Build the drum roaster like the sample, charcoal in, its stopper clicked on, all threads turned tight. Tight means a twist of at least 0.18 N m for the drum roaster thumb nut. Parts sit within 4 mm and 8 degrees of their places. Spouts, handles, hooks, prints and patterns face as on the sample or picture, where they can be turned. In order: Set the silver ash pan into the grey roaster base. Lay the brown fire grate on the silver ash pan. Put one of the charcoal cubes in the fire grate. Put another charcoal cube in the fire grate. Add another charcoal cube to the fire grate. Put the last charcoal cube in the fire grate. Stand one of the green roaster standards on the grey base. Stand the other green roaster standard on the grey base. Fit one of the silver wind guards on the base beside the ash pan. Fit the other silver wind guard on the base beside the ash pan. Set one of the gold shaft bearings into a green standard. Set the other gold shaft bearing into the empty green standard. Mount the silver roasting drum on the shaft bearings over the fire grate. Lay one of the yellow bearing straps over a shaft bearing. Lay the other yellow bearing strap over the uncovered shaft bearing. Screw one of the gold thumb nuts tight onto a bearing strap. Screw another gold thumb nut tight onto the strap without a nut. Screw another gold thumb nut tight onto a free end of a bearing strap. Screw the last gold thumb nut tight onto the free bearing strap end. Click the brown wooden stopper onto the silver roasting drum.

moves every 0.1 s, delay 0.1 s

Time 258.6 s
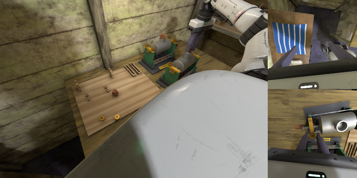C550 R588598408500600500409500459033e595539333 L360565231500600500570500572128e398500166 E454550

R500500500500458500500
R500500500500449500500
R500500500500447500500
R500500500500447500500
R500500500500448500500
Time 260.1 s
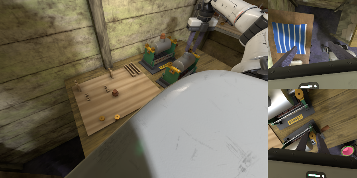C550 R588598408500600500600500509033e595540333 L360565231500600500570500572128e398500166 E454550

R500500500500447500500
R500500500500447500500
R500500500500448500500
R500500500500448500500
R500500500500447500500
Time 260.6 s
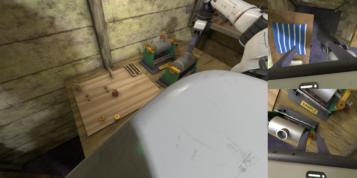C550 R588598408500600500547500588033e595540333 L360565231500600500570500572128e398500166 E454550

R500500500500447500500
R500500500500447500500
R500500500500447500500
R500500500500448500500
R500500500500448500500
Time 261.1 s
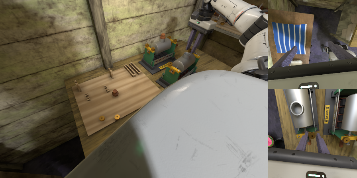C550 R588598408500600500451500587033e595540333 L360565231500600500570500572128e398500166 E454550

R500500500500447500500
R500500500500451500500
R500500500500469500500
hold
hold
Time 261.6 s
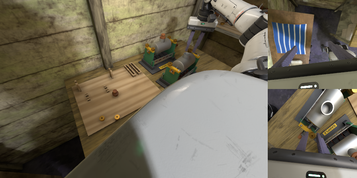C550 R588598408500600500404500528033e595540333 L360565231500600500570500572128e398500166 E454550

R500500500500500500488
hold
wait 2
R500500500
hold
R500500500500504500500
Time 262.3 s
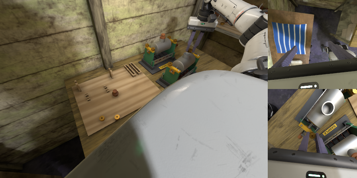C550 R588598408500600500404500528025e595540333 L360565231500600500570500572128e398500166 E454550

R500500500500522500500
R500500500500542500500
R500500500500551500500
R500500500500553500500
R500500500500553500500
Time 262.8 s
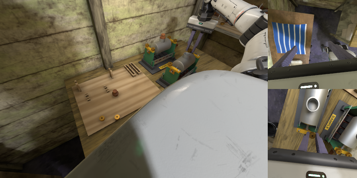C550 R588598408500600500431500573025e595540333 L360565231500600500570500572128e398500166 E454550

R500500500500553500500
R500500500500552500500
R499500500500552500500
R499500500499553500500
R499500500500553500500
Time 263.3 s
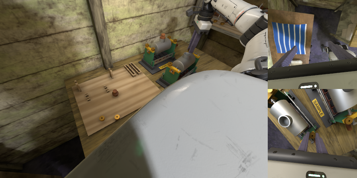C550 R588598408500600500523500597025e595540333 L360565231500600500570500572128e398500166 E454550

R499500500500553500500
R500500501500553500500
R500500501500553500500
R500500501500553500500
R500500501500552500500
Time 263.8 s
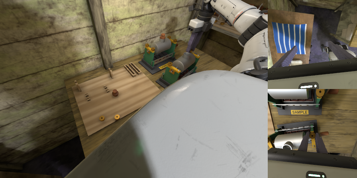C550 R588598408500600500594500533025e594540334 L360565231500600500570500572128e398500166 E454550

R500500500500552500500
R499500500501553500500
R500500500500553500500
R500499501500553500500
R500499501500553500500
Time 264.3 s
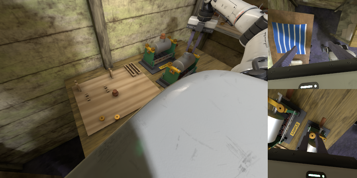C550 R588598408500600500579500439025e595540333 L360565231500600500570500572128e398500166 E454550

R500499500500553500500
R500499500500553500500
R500499500500553500500
R500499500500553500500
R500499500500553500500
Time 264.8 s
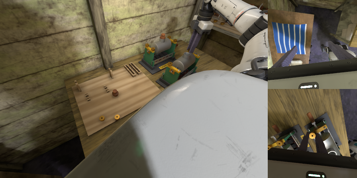C550 R588598408499600500492500400025e595540333 L360565231500600500570500572128e398500166 E454550

R500499500500552500500
R500499500500552500500
R500499500500549500500
R500499500500531500500
R500499500500511500500
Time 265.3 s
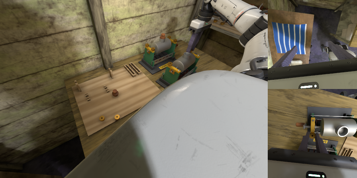C550 R588598408500600500413500451025e595540333 L360565231500600500570500572128e398500166 E454550

hold
hold
R500499500500500500500
R500499500500500500510
R500499500500500500509
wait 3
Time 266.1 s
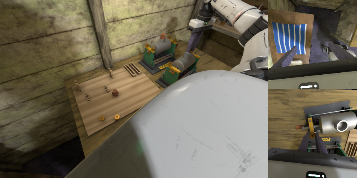C550 R588598408500600500409500459031e595540333 L360565231500600500570500572128e398500166 E454550

hold
R500501499500496500500
R500500499500477500500
R500500500500457500500
R499500500500448500500
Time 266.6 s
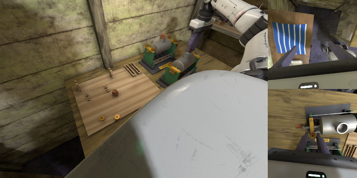C550 R588598408500600500416500446034e595540333 L360565231500600500570500572128e398500166 E454550

R500500500500446500500
R501500500500445500500
R500500500500445500500
R500500500500446500500
R500500500500446500500
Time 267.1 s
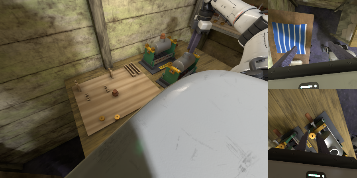C550 R588598408500600500501500400034e594540334 L360565231500600500570500572128e398500166 E454550

R500500500500445500500
R500500500501445500500
R500500500501446500500
R500500500500446500500
R500500501500445500500
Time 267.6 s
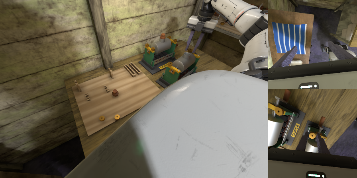C550 R588598408500600500586500449034e595540333 L360565231500600500570500572128e398500166 E454550

R500500501500445500500
R500500500500446500500
R500500500500446500500
R500500500500446500500
R500500500500445500500
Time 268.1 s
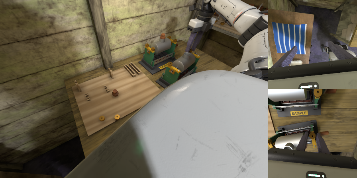C550 R588598408500600500588500547034e594540334 L360565231500600500570500572128e398500166 E454550

R500500500500445500500
R500500500500446500500
R500500500500446500500
R500500500500445500500
R500500500500445500500
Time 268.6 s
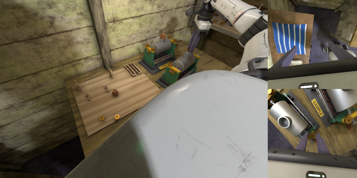C550 R588598408500600500505500600034e595540333 L360565231500600500570500572128e398500166 E454550

R500500500500446500500
R500500500500446500500
R500500500500446500500
R500500500500445500500
R500500500500449500500
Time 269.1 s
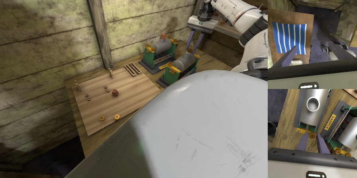C550 R588598408500600500417499556034e595540333 L360565231500600500570500572128e398500166 E454550

R500500500500469500500
R500500500500489500500
hold
R500500500500500500488
hold
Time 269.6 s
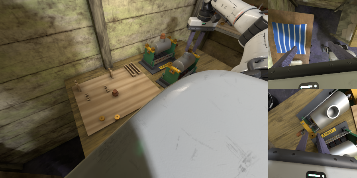C550 R588598408499600500401499510034e595540333 L360565231500600500570500572128e398500166 E454550

hold
hold
hold
hold
R500500500500504500500
R500500500500523500500
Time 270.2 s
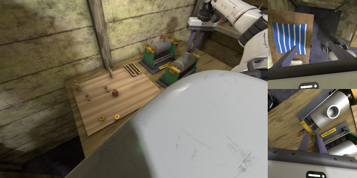C550 R588598408499600500401499510025e595540333 L360565231500600500570500572128e398500166 E454550

R500500500500543500500
R500500500499552500500
R500500500499554500500
R500500500500555500500
R499500500500555500500
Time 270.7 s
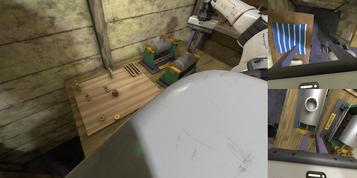C550 R588598408500600500434500575025e594541334 L360565231500600500570500572128e398500166 E454550

R499500500500555500500
R499500500500554500500
R499500500500554500500
R499500500500555500500
R499500500500555500500
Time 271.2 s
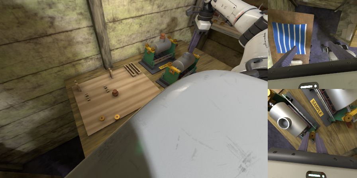C550 R588598408500600500530500595025e595540333 L360565231500600500570500572128e398500166 E454550

R500500501500554500500
R500500501500554500500
R499500501500555500500
R499500501500555500500
R499500501500554500500
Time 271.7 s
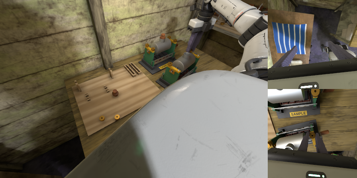C550 R588598408500600500597500523025e595541334 L360565231500600500570500572128e398500166 E454550

R500500500500554500500
R500500500500555500500
R500499501500555500500
R500499501500554500500
R500499500500554500500
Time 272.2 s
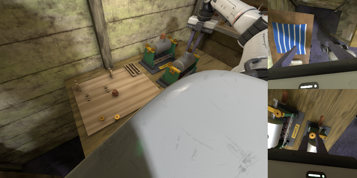C550 R588598408500600500570500428025e594541334 L360565231500600500570500572128e398500166 E454550

R500499500500555500500
R500499500500555500500
R500499500500555500500
R500499500500555500500
R500499500500554500500
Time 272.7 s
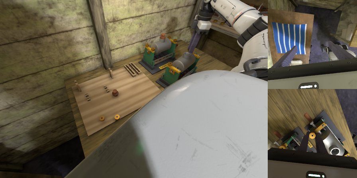C550 R588598408500600500475500403025e594541334 L360565231500600500570500572128e398500166 E454550

R500499500500554500500
R500499500500551500500
R500499500500532500500
R500499499500511500500
R500499499500502500500
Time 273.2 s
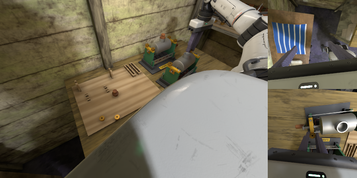C550 R588598408500600500409500458025e594541334 L360565231500600500570500572128e398500166 E454550

hold
R500499500500500500510
R500499500500500500509
hold
hold
hold
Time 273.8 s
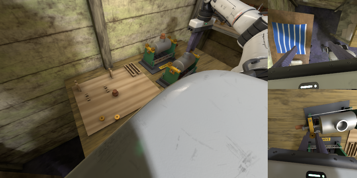C550 R588598408500600500408500460032e594541334 L360565231500600500570500572128e398500166 E454550

hold
R500500500500496500500
R500500500500477500500
R500500500500457500500
R500501500500447500500
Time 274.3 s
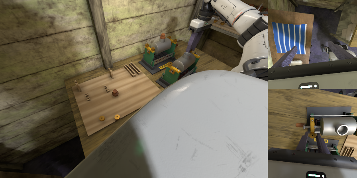C550 R588598408500600500420500439034e594541334 L360565231500600500570500572128e398500166 E454550

R500501500500445500500
R500500500500446500500
R500500500500446500500
R500500500500445500500
R500500500500445500500
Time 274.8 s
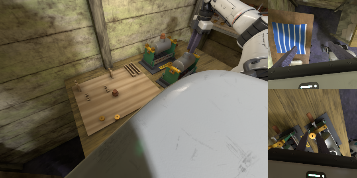C550 R588598408500600500510500401034e594541334 L360565231500600500570500572128e398500166 E454550

R500500500501446500500
R499500500501446501500
R500500500500445500500
R500500500500445500500
R500500500500446500500
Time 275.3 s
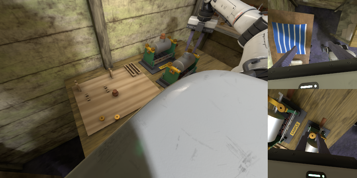C550 R588598408500600500591500458034e594541334 L360565231500600500570500572128e398500166 E454550

R501500500500446500500
R500500500500446500500
R500500500500446500500
R500500500500445500500
R500500500500445500500
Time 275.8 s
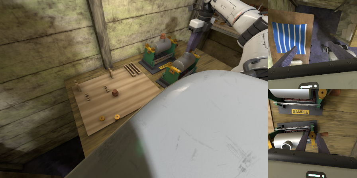C550 R588598408500600500583500555034e594541334 L360565231500600500570500572128e398500166 E454550

R500500500500446500500
R500500500500446500500
R500500500500445500500
R500500500500445500500
R500500500500446500500
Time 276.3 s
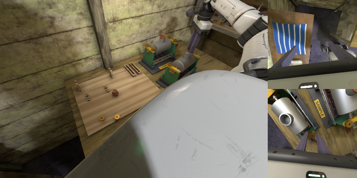C550 R588598408500600500495500600034e594541334 L360565231500600500570500572128e398500166 E454550

R500500500500446500500
R500500500500445500500
R500500500500445500500
R500500500500446500500
R500500500500450500500
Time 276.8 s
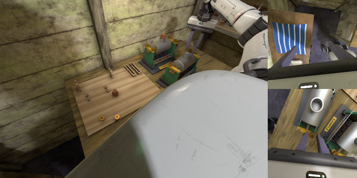C550 R588598408500600500412500547034e594541334 L360565231500600500570500572128e398500166 E454550

R500500500500468500500
hold
hold
R500500500500500500488
hold
hold
